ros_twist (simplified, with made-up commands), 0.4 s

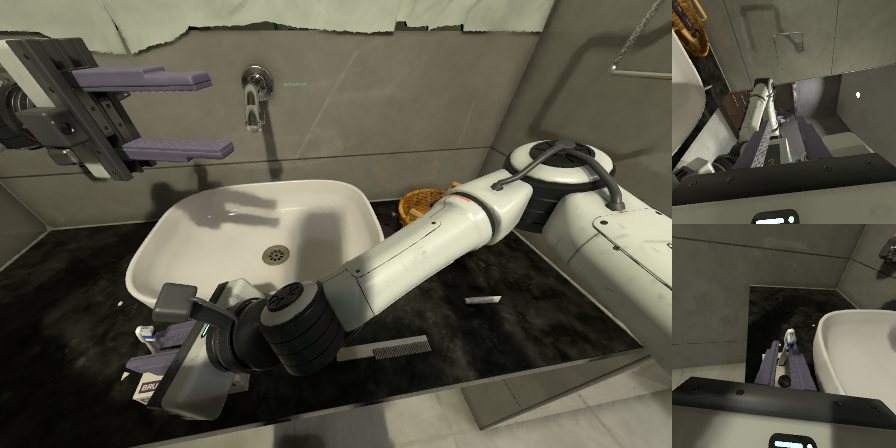R 293 239 855, 15 86 -49, 98 -17 0, 19. L 394 104 1124, -26 -96 4, -1 4 100, 50. Base. Head -4 40. Camera 155 -6 1185, 76 -5 -64, -7 -100 0

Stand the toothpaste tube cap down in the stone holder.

right_twist: {linear: {x: -0.015, y: -0.086, z: 0.034}, angular: {x: 0.00, y: 0.00, z: 0.00}}
right_gripper: {position: 0.019}
left_twist: {linear: {x: 0.000, y: 0.000, z: 0.000}, angular: {x: 0.00, y: 0.00, z: 0.00}}
left_gripper: {position: 0.050}
cmd_vel: {linear: {x: 0.000, y: 0.000}, angular: {z: 0.000}}
head: {pan: 0.00, tilt: 0.00}
